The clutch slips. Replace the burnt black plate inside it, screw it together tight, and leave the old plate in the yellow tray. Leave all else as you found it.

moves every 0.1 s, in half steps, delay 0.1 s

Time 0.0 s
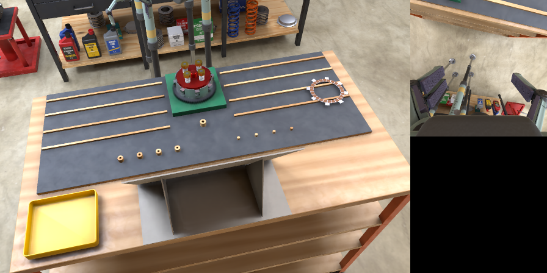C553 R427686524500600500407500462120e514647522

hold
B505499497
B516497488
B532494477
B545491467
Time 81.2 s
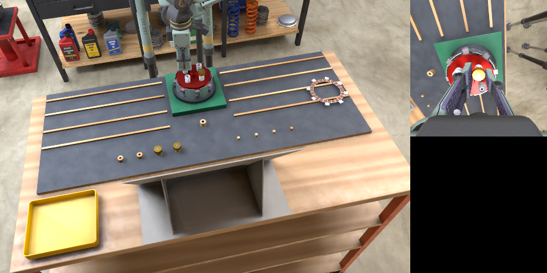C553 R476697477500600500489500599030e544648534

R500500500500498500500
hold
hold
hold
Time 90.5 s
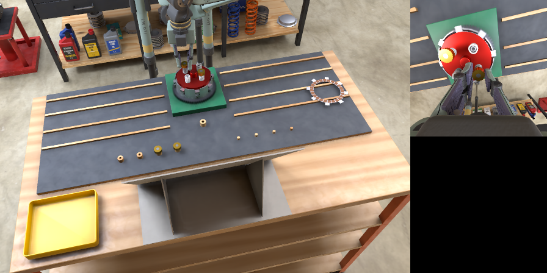C553 R476696477500600500401500490023e547654529

R500500500500376500500e498498502
R500500500500374500500e502504496
R500500500500376500500e500500498
R498500500500374500500e500502496
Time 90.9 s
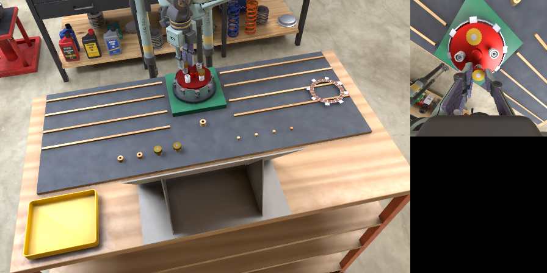C553 R476696477500600500446500416023e546651531

R498500500500378500500e500502496
R498500500500376500500e500498500
R498500500500374500500e498492504
R498500500500374500500e500502498
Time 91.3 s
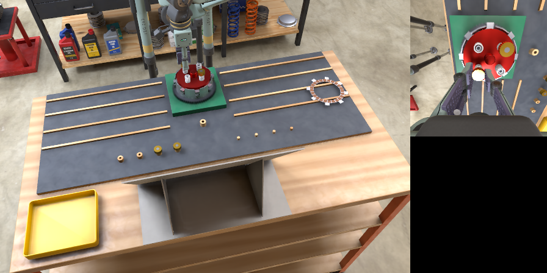C553 R476696477500600500531500405023e546651531

R498500500500374500500e500502498
R498500498500374500500e500498502
R498500498500378500500e500500496
R498500498500376500500e502502498
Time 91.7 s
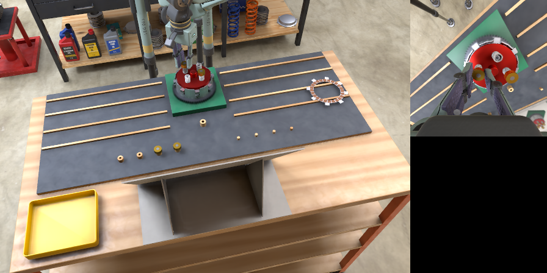C553 R476696477500600500594500466023e546651532

R498500498500378500500e500498500
R498500498498374500500e500498504
R498500498498376500500e500500500
R500500498500376500500e502502498
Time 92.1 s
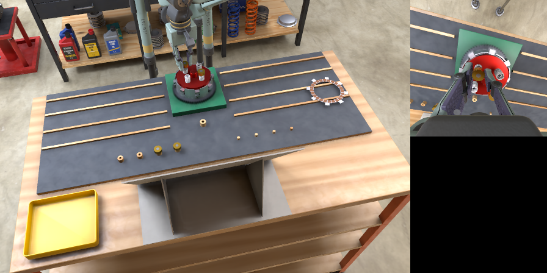C553 R476696477500600500579500561023e546651532

R500500498500378500500e502502498
R500500498500376500500e500500500
R500500498500384500510e492484512
R500500498500420500507
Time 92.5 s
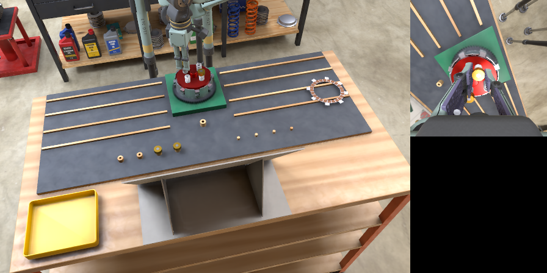C553 R476696477500600500514500599023e546651532

R500500500500470500500
R500500500500536500500
R500500500500592500500e521560452
R500500500500620500500
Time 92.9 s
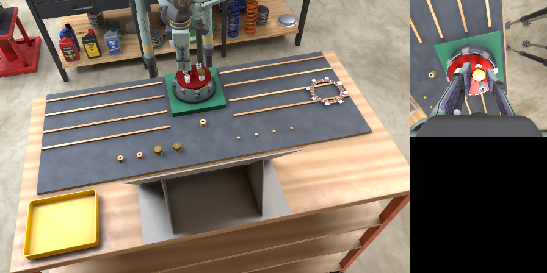C553 R476696477500600500520500598030e547653530

R500500500500624500500e515564450
R500500500500622500500e504522482
R500500500500624500500e500500498
R500500500500622500500e500498500
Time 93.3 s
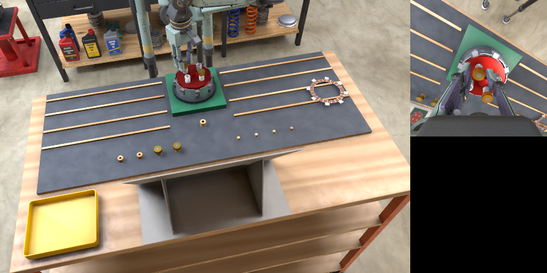C553 R476696477500600500589500546030e548660524

R500502500500626500500e500504496
R500500500498626500500e500506496
R500500500498626500500e500506496
R500500500500622500500e500498502
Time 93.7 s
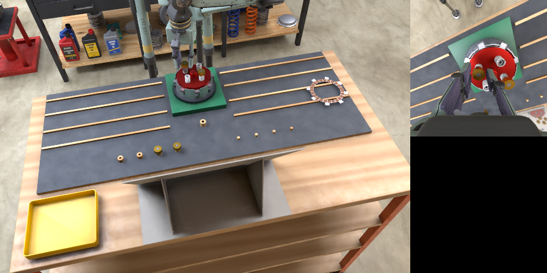C553 R476696477500600500591500458030e549662523

R500500500500622500500e498494504
R500500500500624500500e500498502
R500500500500622500500e500500500
R500500500500622500500e500500500
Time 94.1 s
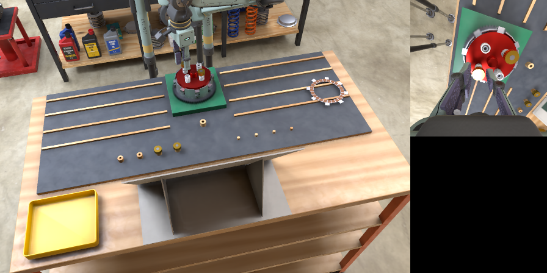C553 R476696477500600500525500403030e548661524

R500500500500624500500e500500500
R500500500500626500500e500494504
R500500500500624500500e498492504
R500500500500624500500e500498502
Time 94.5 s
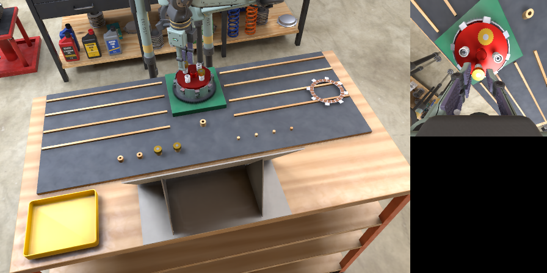C553 R476696477500600500440500420030e548660524

R500500500500624500500e500504496
R500500500500626500500e500506494
R500500500500624500500e500504496
R500500500500624500500e500504498
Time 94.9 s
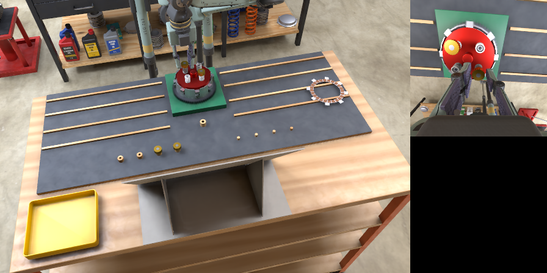C553 R476696477500600500401500485030e548661523

R500500500500618500482e502520484
R500500500500580500500e502522482
Re500500500
R500500500500466500500
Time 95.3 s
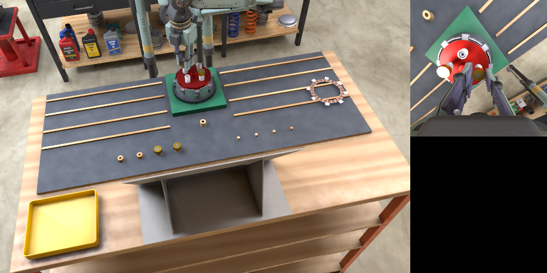C553 R476696477500600500414500551023e549664521

R500500500500416500500e491442546
R500500500500390500500
R500500500500384500500e485444542
R500500500500384500500e490470522
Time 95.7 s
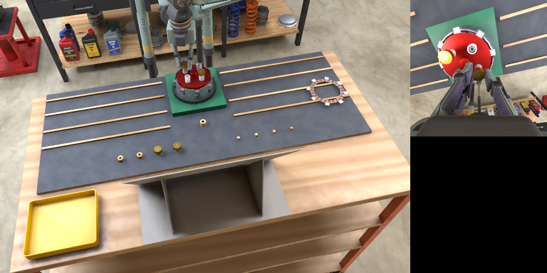C553 R476696476500600500401500485023e546652530

R500500500500384500500e496490506
R500500500500388500500e500504496
R500500500500386500500e500502498
R498500500500388500500e500502496
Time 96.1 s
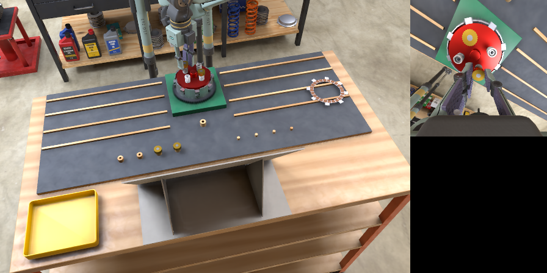C553 R476696476500600500436500423023e546651531

R498500500500386500500e498496502
R498500500500388500500e498498500
R498500500500386500500e502504496
R498500500500386500500e502502496
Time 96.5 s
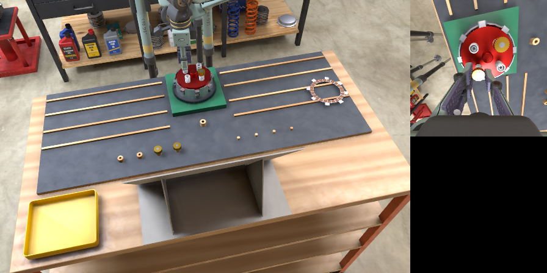C553 R476696477500600500513500401023e546651532

R498500500500386502500e498500498
R498500498500384502500e500504498
R498500498500386500500e500502498
R498500498500386500500e502504496
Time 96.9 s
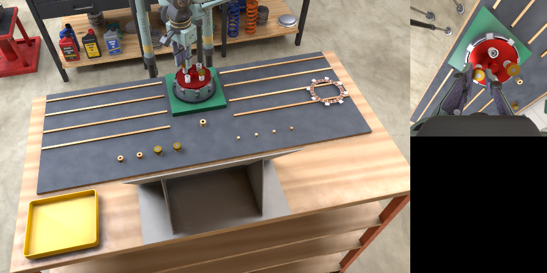C553 R476696477500600500581500442023e546651531

R498500498500386500500e502498502
R498500498498386500500e500498502
R498500498498386500500e500498502
R498500498500384500500e500500500
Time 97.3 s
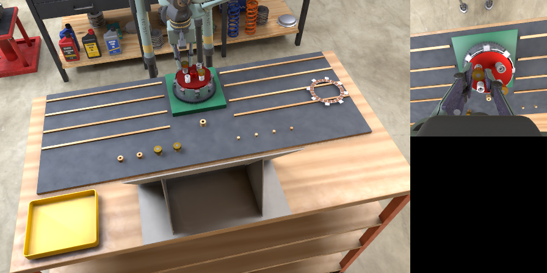C553 R476696477500600500598500519023e546651531

R500500498500384500500e500502498
R500498498498382500500e500502500
R500496498500376500500e500496502
R500494498500376500500e494482512
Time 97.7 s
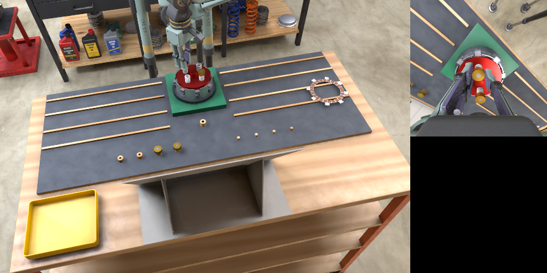C553 R476696477500600500541500591023e546651531

R500494498500384500500e494484510
R500496498498426500500
R500498500500472500500
hold
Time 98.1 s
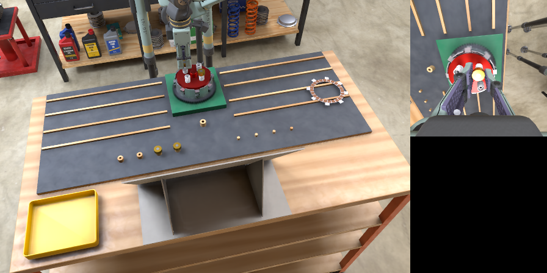C553 R476695477500600500487500599023e545648534

hold
R500482500e498498496
R498462496500504500500e496494492
R492458482498516500500e491494474
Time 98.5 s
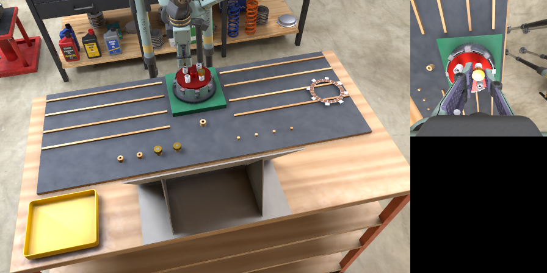C553 R476692477500600500487500599023e544648533

R485466466500534500500
R471482439500564500500
R462498417500588500500
R454510401498594498500
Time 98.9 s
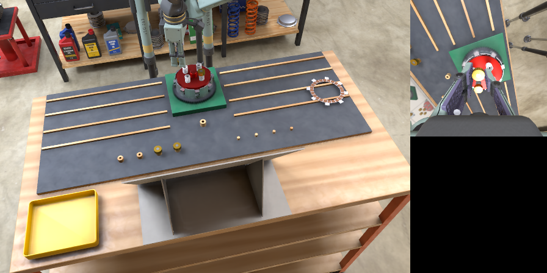C553 R471686467500600501521500598023e542648523

R452516397498592500500e456544377
R458518409498594500500e460550395
R464522423498600500500e462534423
R466526425498604500500e461518441
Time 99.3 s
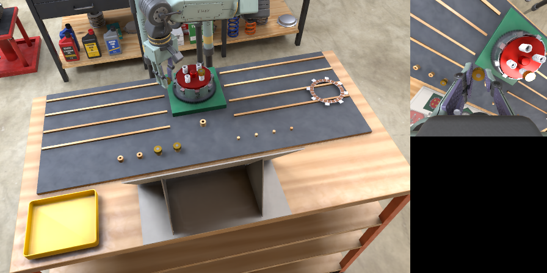C553 R462690447500600501578499562023e534656498

R462530419498606502500e457524439
R460536411498608502500e451518441
R458538405498610500500e443522439
R456538401496610500500e435524439
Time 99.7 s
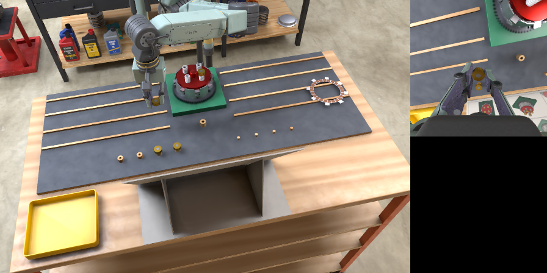C553 R454696430500600501600500490023e524661485

R454538401498610502500e431514445
R458536407498606502500e433514453
R462532413496600502500
R471530437496576500500
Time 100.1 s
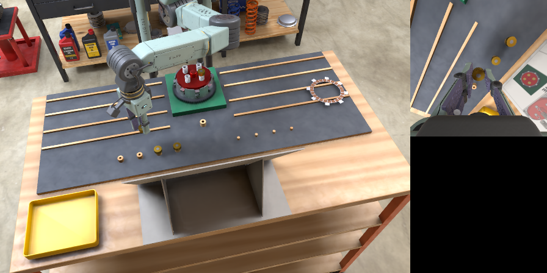C553 R445704411500600502564501423023e509664472

R481528458496552500500
R490532478498526500500
R496542486
R498544492
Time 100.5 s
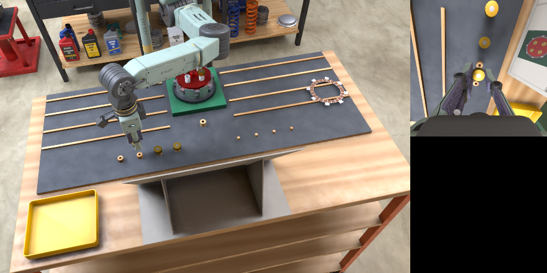C553 R441712402500600501536500407023e501670467

R500536498
R500528502
R502522500
R500520500
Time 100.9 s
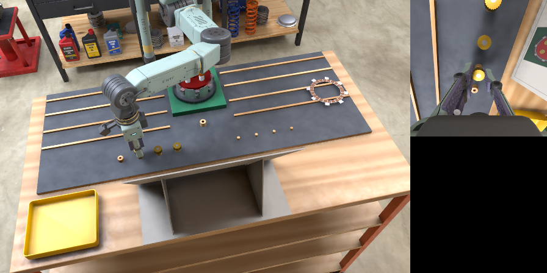C553 R441718402500600500537500407023e502673466

R500518500
R500512500
hold
hold
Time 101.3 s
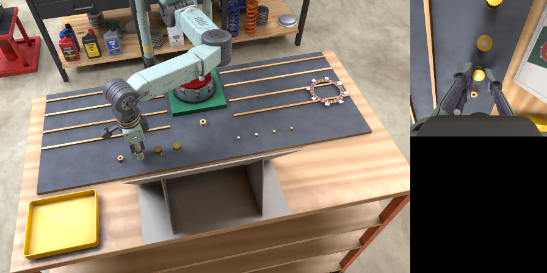C553 R441721402500600500537500407023e503674466

R500500500500500500510
R500500500500500500508
hold
hold
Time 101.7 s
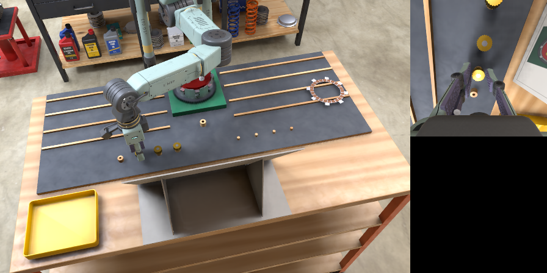C553 R441721402500600500537500407031e503674466

R500496500
R500482500
R500466502
R506454510
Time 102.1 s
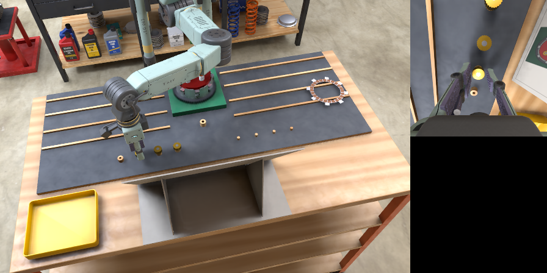C553 R441717402500600500537500407031e502673466

R516450520500506500500
R527458535500534500500
R535468545500566500500e547472533
R547470561500588500500e563472545
